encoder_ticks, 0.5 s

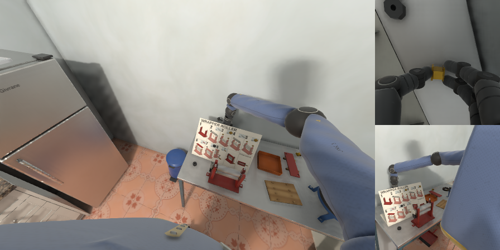R joints 79 5 -106 51 -71 3 160, 924 22 40, -2 1 -100, 93 -37 -2, 17, tips 0 -20 176, 15 20 178, -15 20 178. Torso joints 872. Camera 136 29 871, 66 28 -70, 38 -92 0
2951,2106,846,2633,1246,2079,3869,17,0,-20,176,15,20,178,-15,20,178,872

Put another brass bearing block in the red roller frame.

3038,2138,867,2728,1181,2110,3922,3,0,9,161,15,-5,167,-15,-5,167,873
